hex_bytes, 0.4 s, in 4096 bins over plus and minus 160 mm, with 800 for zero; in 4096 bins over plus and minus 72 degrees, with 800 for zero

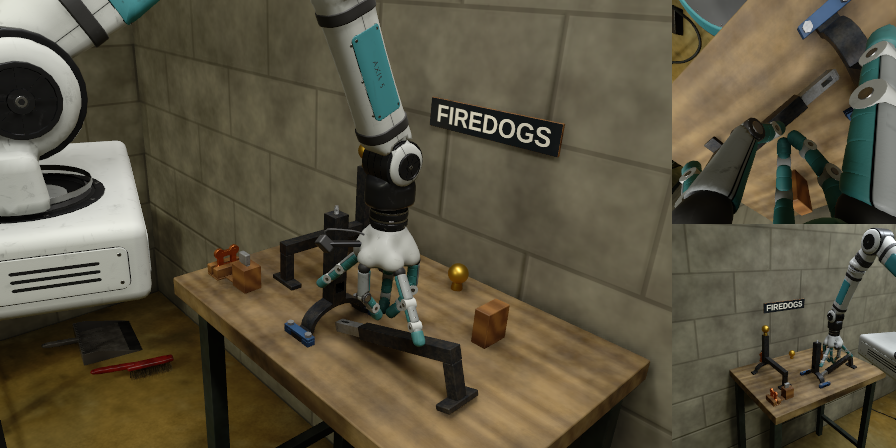R 89 497 841, 0 100 -1, 77 1 64, 8, tips 0 -11 147, 112 -37 129, 7 10 147, -8 11 147, -112 -36 130. Base. Camera 582, 1 38 92, 100 -3 0

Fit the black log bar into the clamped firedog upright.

7D57F77F58067DC7F9F718007C880080080080080B8138047F08127FE800800800800800800
